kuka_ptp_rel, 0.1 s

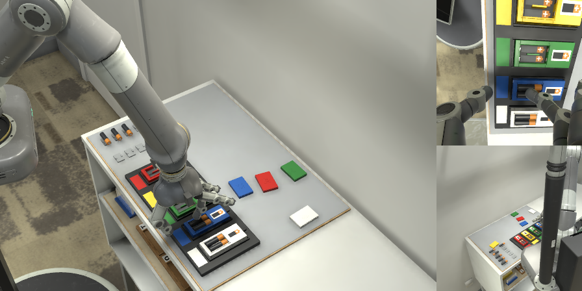R joints 38 37 11 122 -18 23 -40, 468 -205 72, 5 2 -100, 96 28 6, 58, tips 0 -42 176, 30 119 162, 0 40 179, -30 125 157. Torso joints 902. Base. Camera 299 -1163 1248, 19 70 -69, 96 -29 -2

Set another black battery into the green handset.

PTP_REL {A1 0.21, A2 -0.21, A3 0.11, A4 -0.01, A5 -0.01, A6 0.29, A7 -0.24}
GRIP(57.5)
